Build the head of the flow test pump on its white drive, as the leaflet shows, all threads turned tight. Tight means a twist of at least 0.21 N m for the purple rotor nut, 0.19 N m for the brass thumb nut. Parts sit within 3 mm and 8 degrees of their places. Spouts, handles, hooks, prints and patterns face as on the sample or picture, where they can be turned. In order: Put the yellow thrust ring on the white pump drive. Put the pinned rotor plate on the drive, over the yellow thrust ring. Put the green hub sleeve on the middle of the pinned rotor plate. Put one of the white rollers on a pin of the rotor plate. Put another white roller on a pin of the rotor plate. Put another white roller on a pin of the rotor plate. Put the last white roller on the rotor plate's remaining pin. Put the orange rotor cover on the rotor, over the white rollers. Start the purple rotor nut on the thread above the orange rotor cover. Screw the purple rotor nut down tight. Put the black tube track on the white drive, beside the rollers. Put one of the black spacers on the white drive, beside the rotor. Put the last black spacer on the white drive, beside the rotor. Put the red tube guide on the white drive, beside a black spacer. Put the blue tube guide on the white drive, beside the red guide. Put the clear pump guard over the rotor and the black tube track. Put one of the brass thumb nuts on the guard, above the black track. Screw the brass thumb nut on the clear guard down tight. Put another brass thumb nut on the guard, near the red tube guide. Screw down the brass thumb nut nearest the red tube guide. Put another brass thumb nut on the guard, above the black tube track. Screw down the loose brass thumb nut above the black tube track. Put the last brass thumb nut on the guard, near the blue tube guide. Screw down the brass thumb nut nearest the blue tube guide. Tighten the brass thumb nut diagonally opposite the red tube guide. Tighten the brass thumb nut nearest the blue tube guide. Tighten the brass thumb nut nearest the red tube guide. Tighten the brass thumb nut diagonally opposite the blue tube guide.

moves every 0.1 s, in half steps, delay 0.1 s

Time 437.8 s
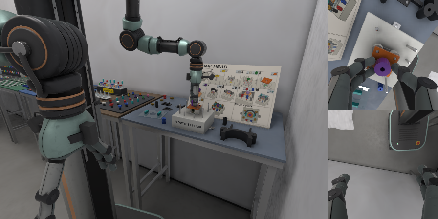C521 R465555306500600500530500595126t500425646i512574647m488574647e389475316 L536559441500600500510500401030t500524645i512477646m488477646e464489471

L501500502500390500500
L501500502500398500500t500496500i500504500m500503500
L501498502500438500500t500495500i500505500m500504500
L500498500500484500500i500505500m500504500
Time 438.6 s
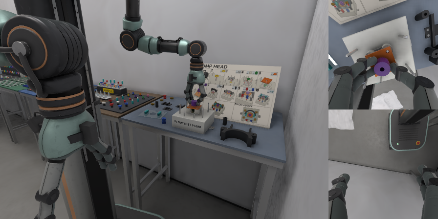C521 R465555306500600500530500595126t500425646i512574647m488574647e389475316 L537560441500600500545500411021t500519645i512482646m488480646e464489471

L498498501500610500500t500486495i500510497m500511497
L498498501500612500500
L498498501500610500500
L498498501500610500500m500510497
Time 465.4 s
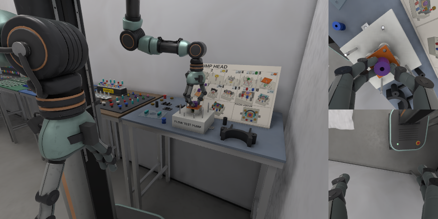C521 R465555305500600500530500595126t500425646i512574647m488574647e389475316 L537561441500600499595500533018t500518644i512482646m488484646e464488471

Li500523490
hold
hold
L498498504t500487495i500512496m500510496
L498498501503500501500t500499500i500501500m500501500
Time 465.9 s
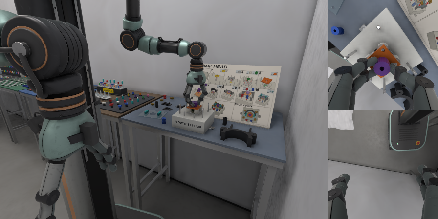C521 R465555305500600500530500595126t500425646i512574647m488574647e389475316 L537561441500600499596500528018t500518644i512482646m488484646e464488471

Lt500501500i500499500m500499500
L499498503500500500500t500502500i500498500m500497500
L499494503t500503500i500497500m500496500
L499486503i500497500
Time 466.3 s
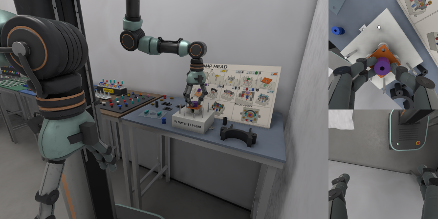C521 R465555306500600500530500595126t500425646i512574647m488574647e389475316 L537560441500600500596500529024t500521645i512479647m488481647e464489471

L498474501m500498500
L500468500t500500499
L500476500m500498500
Lt500501500i500499500
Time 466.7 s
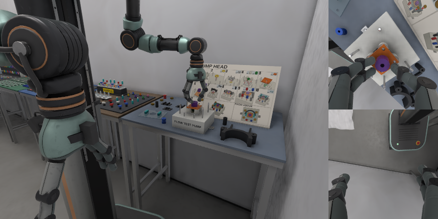C521 R465555306500600500530500595126t500425646i512574647m488574647e389475316 L537555442500600500596500528028t500522644i512477647m488478647e465488473

Lt500502501
Lt500503501m500499500
hold
L500494500m500499500
L500490500
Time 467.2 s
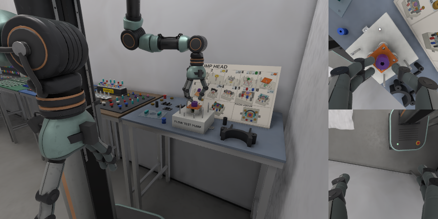C521 R465555306500600500530500595126t500425646i512574647m488574647e389475316 L537554442500600500596500528032t500525645i512476647m488476647e465487473

hold
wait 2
Lt500504501i500496501m500496501
Lt500524503i500476503m500476503
Lt500551497i500450498m500450498
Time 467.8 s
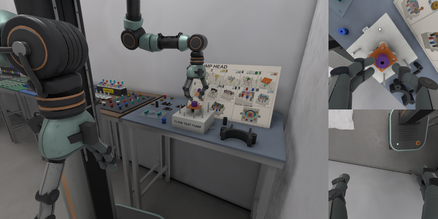C521 R465555306500600500530500595126t500425646i512574647m488574647e389475316 L537554442500600500596500528037t500528646i512473647m488473647e465487474

Lt500561486i500441488m500441488
Lt500552478i500452483m500452483
Li500466482m500466482
Lt500514489i500481488
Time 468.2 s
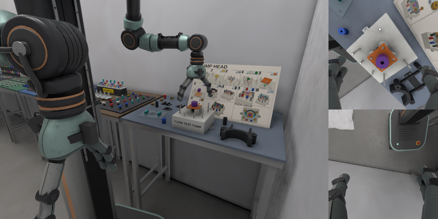C521 R465555306500600500530500595126t500425646i512574647m488574647e389475316 L537554442500600500596500528126t500593633i512411638m488411638e465487474

Lt500506494
Lt500505495
L502500496500498500500t500491507i500504502m500504502
L517506481500492500500t500490509i500513508m500513508
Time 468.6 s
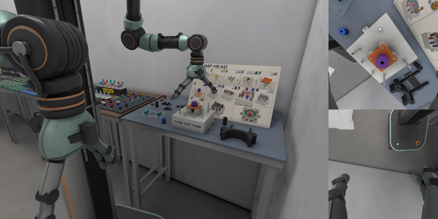C521 R465555306500600500530500595126t500425646i512574647m488574647e389475316 L537554442500600500596500529126t500600627i512398629m488398629e465488473

L535514464500484500500t500489509
L551522448500474500500t500491507i500512508m500510506
L562528439500470500500t500496503i500509506m500509505
L566528434500468500500t500496503i500506504m500507504
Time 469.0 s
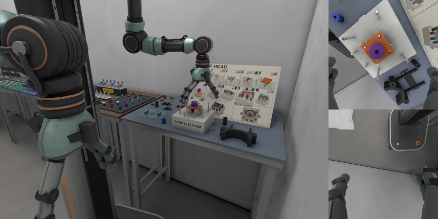C521 R465555306500600500530500595126t500425646i512574647m488574647e389475316 L545558433500600500591500542126t500587638i512412638m488411638e473494458

L566528434502468499500t500497502i500503501m500504502
L566530434502468499500t500489505i500507503m500508504
L563528436499468498500t500498501i500502501m500500501
L564528435499466498500t500493503i500506503m500504502
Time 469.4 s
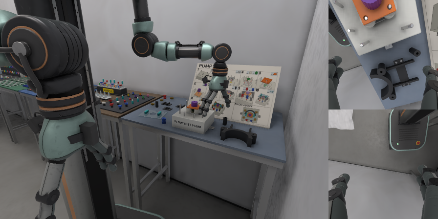C521 R465555306500600500530500595126t500425646i512574647m488574647e389475316 L560564419499600500578500563126t500580642i512419642m488419642e487495440

L562528439499468498500t500502499i500498499m500499499
L553522448499474498500t500505498i500497499m500499499
L541518458500472500500m500497499
L522510478500442500500
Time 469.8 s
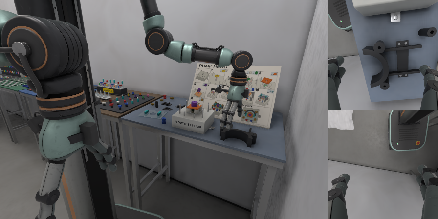C521 R465555305500600500530500595126t500425646i512574647m488574647e389475316 L573570407500600500562500579126t500582641i512418642m488419641e501492430

L507502492499408498500
L498498501499390498500
L497496502500388500500
L498498504500390500500
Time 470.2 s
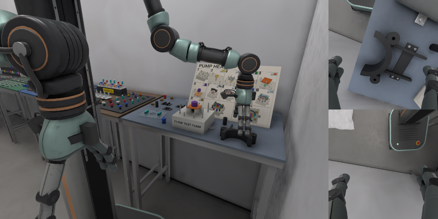C521 R465555306500600500530500595126t500425646i512574647m488574647e389475316 L575571404500600500499500600126t500584640i512417641m488417641e502491429

L499498503500388500500
L499498503500390500500
L498498501500396500500
L498498501500434500500
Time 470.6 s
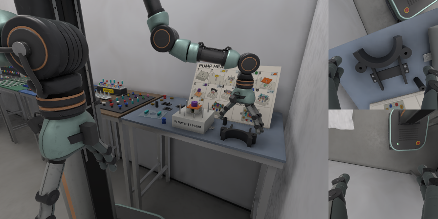C521 R465555305500600500530500595126t500425646i512574647m488574647e389475316 L575571405500600500426500567126t500584640i512417641m488417641e502491429

L498498501500476500500
L498498501
hold
L498500501
L498510501
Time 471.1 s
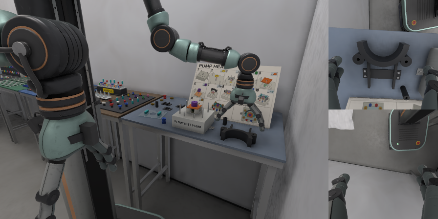C521 R465555306500600500530500595126t500425646i512574647m488574647e389475316 L575571405500600500414500551126t500584640i512417641m488417641e502491429

L498520501
L498526501
L498530501
L498526501
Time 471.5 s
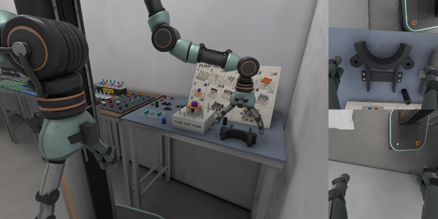C521 R465555306500600500530500595126t500425646i512574647m488574647e389475316 L575576404500600500414500552126t500584640i512417641m488417641e505490428

L498520501t500492505i500504503m500504503
L498510501t500491505i500512505m500512505
L498504501t500492504i500512505m500512505
Li500504503m500505503
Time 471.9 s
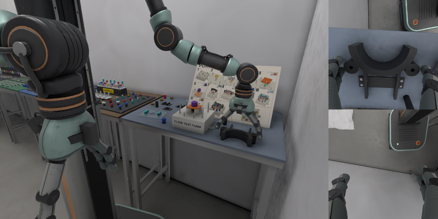C521 R465555306500600500530500595126t500425646i512574647m488574647e389475316 L575580404500600500414500552126t500578644i512424645m488424645e506490428

Lt500499500i500505502m500505502
Lt500490503i500513504m500512504
Lt500481506i500520505m500520505
Lt500476507i500519505m500520505
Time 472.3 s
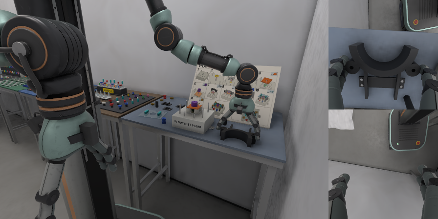C521 R465555305500600500530500595126t500425646i512574647m488574647e389475316 L575580404500600500414500552126t500577644i512428647m488428646e506490428

Lt500474507i500519504m500520504
L498496501t500476507i500518503m500518503
L498480504t500477507i500517503
L495458507t500478506i500516503m500516503
L483436523t500480506i500514503m500514503
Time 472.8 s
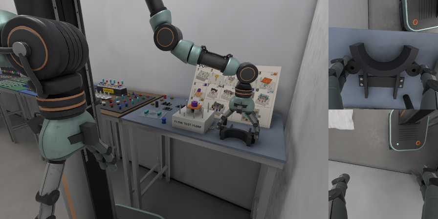C521 R465555305500600500530500595126t500425646i512574647m488574647e389475316 L575577405500600500414500552126t500577644i512429646m488429646e503491429

L470422540t500482506i500512503m500513503
L462416550t500485505i500511503m500512503
L459412556t500487505i500510503m500511503
L459418561t500488504i500509502m500510503
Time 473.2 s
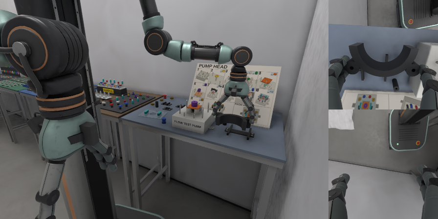C521 R465555306500600500530500595126t500425646i512574647m488574647e389475316 L568561413500600500414500552126t500577644i512429646m488428645e491495438

L456426567t500489504i500508502m500509503
L448444574
L443460581m500509503
L440478588
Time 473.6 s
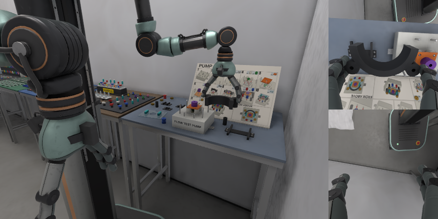C521 R465555305500600500530500595126t500425646i512574647m488574647e389475316 L558547428500600500414500552126t500577644i512428646m488428646e481494458

L437494587m500508503
L442506580
L449516571
L469526543m500510503
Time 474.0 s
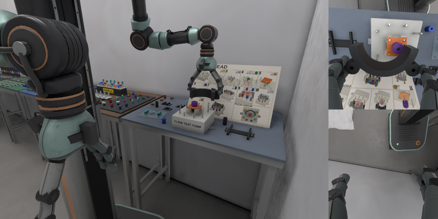C521 R465555306500600500530500595126t500425646i512574647m488574647e389475316 L544546446500600500414500552126t500577644i512428645m488428646e473483483

L486532520t500487505i500509503
L496520505
hold
Lt500485505i500511503m500511503
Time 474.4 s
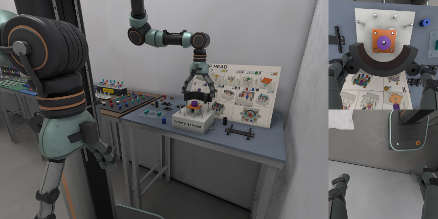C521 R465555306500600500530500595126t500425646i512574647m488574647e389475316 L541551450500600500414500552126t500577645i512428646m488428646e471482485

Lt500483505i500512503m500513503
Li500513503
L497500499t500484505
Lt500485505i500512503
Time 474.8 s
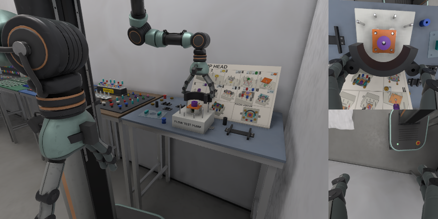C521 R465555306500600500530500595126t500425646i512574647m488574647e389475316 L541552450500600500414500552126t500576645i512428645m488428645e471482485

L499500498t500486504i500511503m500511503
L499502498t500488504i500510503m500510503
Li500509503m500509503
L500504500t500489504i500508503
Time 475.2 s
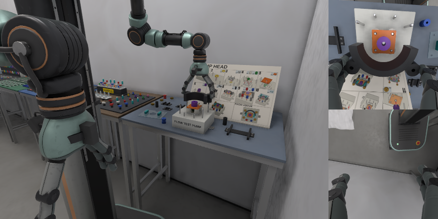C521 R465555306500600500530500595126t500425646i512574647m488574647e389475316 L541552450500600500414500552126t500576644i512428645m488428645e470482484

L500504500t500490504m500508503
L500504500
Lt500489504m500509502
Lt500485505i500510503m500511503
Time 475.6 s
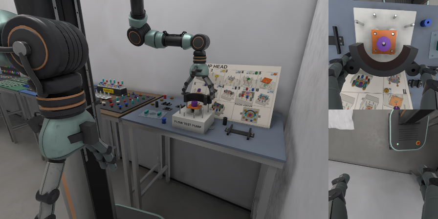C521 R465555306500600500530500595126t500425646i512574647m488574647e389475316 L541553450500600500414500552126t500577645i512428646m488428646e470483484

Lt500484505i500512503m500512503
Lt500485505i500511503m500511503
L497500499t500486505
L497508499i500510503
L499518498t500487505m500510503
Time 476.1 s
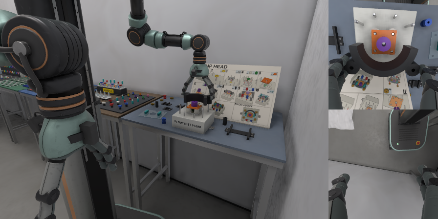C521 R465555306500600500530500595126t500425646i512574647m488574647e389475316 L541554450500600500414500552126t500577645i512428646m488428645e470483483

L499524498
L498530501t500486505
L498534501t500485505m500511503
L497538502t500487505i500513504m500514504
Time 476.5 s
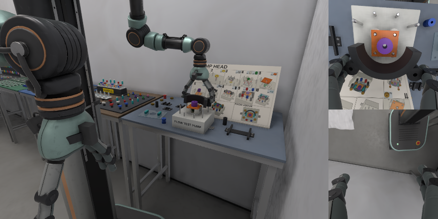C521 R465555305500600500530500595126t500425646i512574647m488574647e389475316 L541558450499600501414499551126t500576645i512428646m488427645e470485479

L498536504
L499524503t500492503i500510503m500510503
L499516503t500497501i500503501m500503501
L499510503t500500501i500499500m500499500
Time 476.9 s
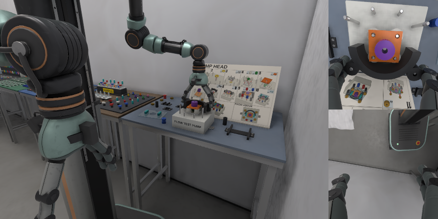C521 R465555306500600500530500595126t500425646i512574647m488574647e389475316 L541564450501600500414501550126t500577644i512428646m488427645e469486477

Lt500501500i500497500m500498500
Lt500502499i500497500m500497500
L501500502t500503498i500497500m500496500
Lt500505496i500494497m500494497
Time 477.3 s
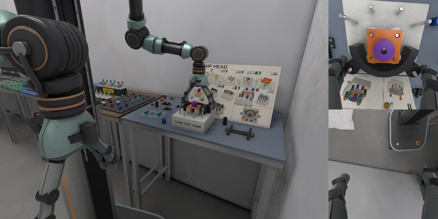C521 R465555306500600500530500595126t500425646i512574647m488574647e389475316 L541565450500600500414500551126t500580643i512424645m488422644e469487477

Lt500502498m500497498
Lt500499500i500497498m500499499
L500496500t500499501
L502482499t500499501
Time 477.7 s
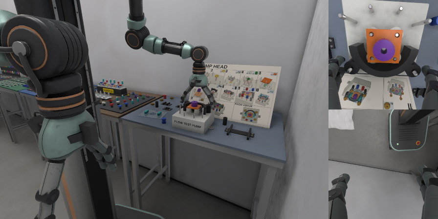C521 R465555306500600500530500595126t500425646i512574647m488574647e389475316 L541565450500600500414500552126t500582642i512419643m488419643e469487477

L502468499500498500500i500501500
L508464498500494500500
L513466495500490500500
L517468493500486500500
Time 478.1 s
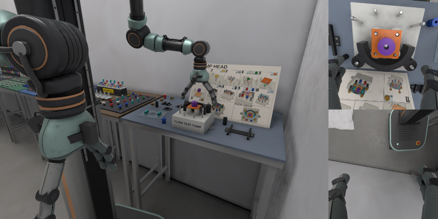C521 R465555306500600500530500595126t500425646i512574647m488574647e389475316 L543558449500600500412500548126t500581642i512421643m488419643e471485479

L521472492500484500500t500495502i500501501m500504502
L525476490500484500500t500488504i500509504m500511504
L526480489500482500500t500489503m500511504
L528484488500480500500i500509502m500508502
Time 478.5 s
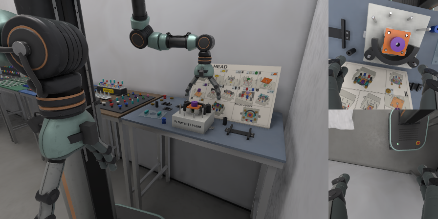C521 R465555306500600500530500595126t500425646i512574647m488574647e389475316 L548553448500600500407500537126t500572645i512427646m488428646e475486478

L531488489500478500500t500497500i500512501m500512501
L532492488500476500500t500498500i500512500m500512500
L532496488500476500500t500494500i500512500m500511500
L531498489500478500500t500491500i500511500m500511500
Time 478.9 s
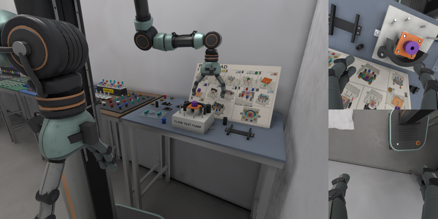C521 R465555306500600500530500595126t500425646i512574647m488574647e389475316 L555551445500600500402500520108t500567646i512441647m488442647e481488474

L531498489500478500500t500491500i500512500m500511500
L530502487500476500500t500492500i500512500m500511500
L530508487500478500500t500492500i500512500m500511500
L529512490501480497500t500492500i500512500m500511500
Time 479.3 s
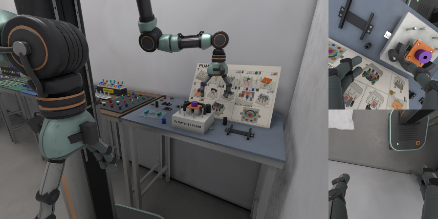C521 R465555306500600500530500595126t500425646i512574647m488574647e389475316 L562552443499600500400499503084t500556646i512455647m488455647e487490468

L526514489501480497500t500491500i500512500m500512500
L523520491500482500500t500490500i500512500m500512500
L521524492500484500500t500490500i500512500m500512500
L517526493500488500500t500490500i500512500m500512500
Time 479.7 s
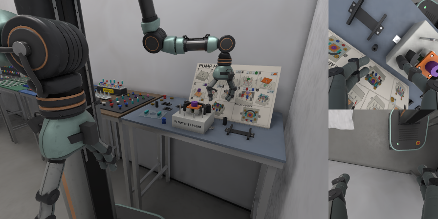C521 R465555306500600500530500595126t500425646i512574647m488574647e389475316 L568557441500600500401500489058t500544646i512469647m488469647e492491462

L513528495500490500500t500490500i500505500m500507500
L511530496499490498500t500488500i500505500m500506500
L510532497499492498500t500488500i500504500m500504500
L510532497500494500500t500487500
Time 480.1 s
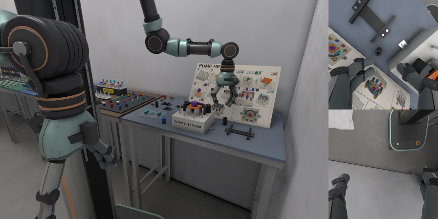C521 R465555306500600500530500595126t500425646i512574647m488574647e389475316 L571564440500600500402500482036t500531646i512477647m488477647e495492459

L510530497502492499500t500495499i500505499m500506499
L509530495502492499500t500496500i500501500m500501500
L507528496500494500500t500497500
L503516498
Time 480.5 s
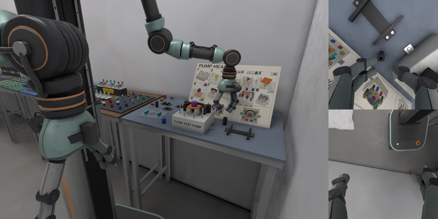C521 R465555306500600500530500595126t500425646i512574647m488574647e389475316 L573570439499600500403500476026t500523646i512480647m488480647e498492455

Lm500499500
L498498501
hold
L498500501
L498508501
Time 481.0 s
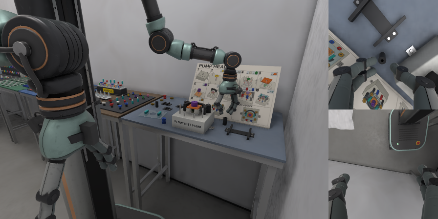C521 R465555306500600500530500595126t500425646i512574647m488574647e389475316 L573571439500600500403500476025t500522646i512480647m488479647e498492455

L497518499
L499526498499498498500
L500528500
L500524500
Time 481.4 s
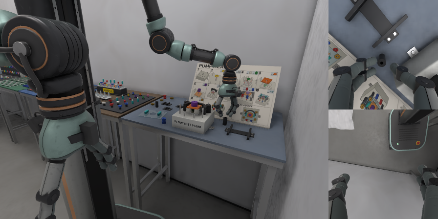C521 R465555306500600500530500595126t500425646i512574647m488574647e389475316 L573576439500600500403500475025t500522646i512480647m488479647e499492453

L500520500t500495500i500504500m500505500
L498512501t500494500i500505500
L498504501t500494500i500505500m500505500
L498500501t500494500i500505500m500506500
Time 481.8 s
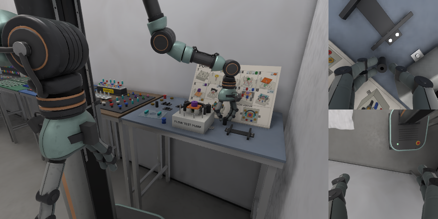C521 R465555306500600500530500595126t500425646i512574647m488574647e389475316 L573580439500600500403500475017t500517646i512483647m488483647e500492452

Lt500494500i500505500m500505500
Lt500499500i500505500m500506500
Lt500496498i500503499m500503499
Lt500492496i500506497m500505497
